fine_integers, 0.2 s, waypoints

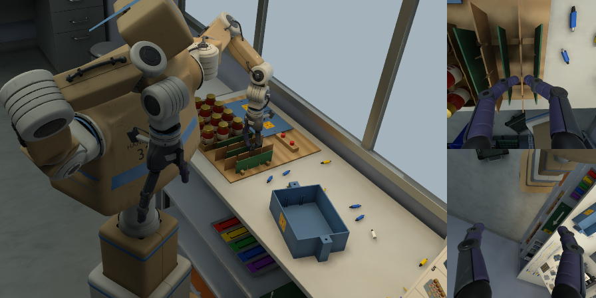R 266 -221 510, 0 0 -100, 0 100 0, 126, tips 0 -74 146, 0 74 147. L 80 567 93, 0 -1 -100, 90 -43 0, 8, tips 0 13 146, 0 -12 146. Base. Camera 741 -852 1222, -39 71 -59, 85 53 7
26637,-22099,51023,-25,-31390,1,12610,0,-7438,14612,0,7363,14674,7975,56659,9267,26559,16700,-103,818,0,1271,14589,0,-1207,14617,0,0,0

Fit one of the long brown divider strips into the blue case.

26623,-22106,51014,-26,-31399,-8,12610,0,-7436,14613,0,7360,14675,8151,56713,7295,26632,16769,7,849,0,1274,14583,0,-1234,14628,8,-3,-1
